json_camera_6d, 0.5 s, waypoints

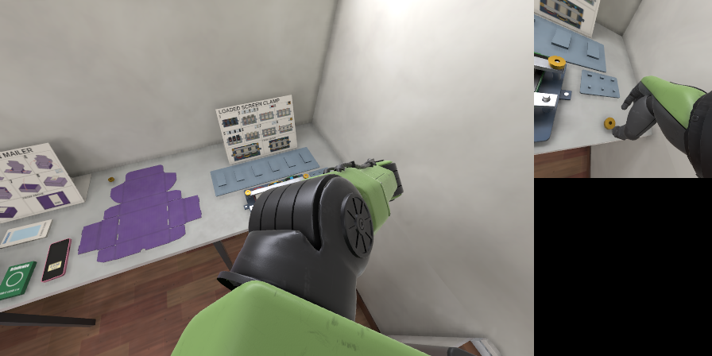R 351 35 968, 0 61 79, 19 -78 60, 25, tips 15 19 124, 15 74 126, 6 44 74, -10 41 66. Base. Head -68 53. Camera 861, 0 -61 -79
{"arm": {"position": [0.351, 0.035, 0.968], "rotation": [-0.982, -0.151, 0.117, 0.191, -0.779, 0.597], "gripper": 0.025, "thumb": [0.015, 0.019, 0.124], "index": [0.015, 0.074, 0.126], "middle": [0.006, 0.044, 0.074], "ring": [-0.010, 0.041, 0.066]}, "base": [0.000, 0.000, 0.000], "head": [-1.191, 0.918]}

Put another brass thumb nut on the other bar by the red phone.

{"arm": {"position": [0.351, 0.068, 1.011], "rotation": [-0.982, -0.152, 0.116, 0.191, -0.779, 0.597], "gripper": 0.025, "thumb": [0.015, 0.019, 0.124], "index": [0.015, 0.074, 0.126], "middle": [0.006, 0.044, 0.074], "ring": [-0.010, 0.041, 0.066]}, "base": [0.000, 0.000, 0.000], "head": [-1.188, 0.918]}
